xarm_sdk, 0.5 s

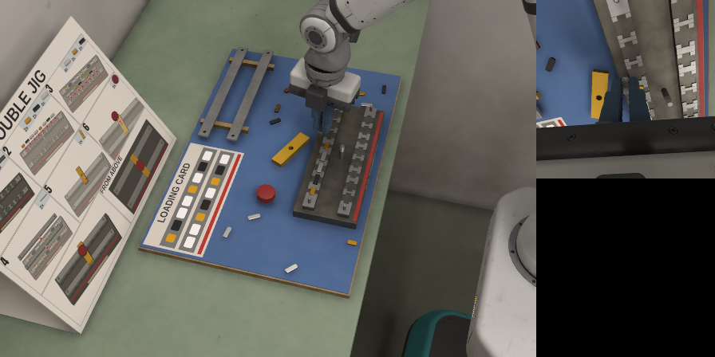R 495 -111 69, 1 0 -100, -99 13 -1, 7. Camera 269 738 991, 23 -59 -77, -94 -33 -3
arm.set_servo_cartesian([494.7, -111.2, 69.5, -179.3, 0.1, -97.4])
arm.set_gripper_position(52)

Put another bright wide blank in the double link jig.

arm.set_servo_cartesian([480.3, -115.8, 56.2, -179.5, 0.0, -86.5])
arm.set_gripper_position(0)
